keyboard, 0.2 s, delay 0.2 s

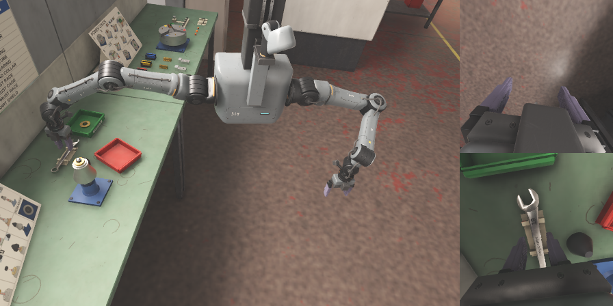R -699 1087 1023, 0 100 0, 99 0 -13, 40. L 624 1199 909, 0 100 0, -100 0 -9, 94. Base. Camera 2043, 6 72 69, 100 -8 0

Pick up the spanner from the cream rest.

R> f12
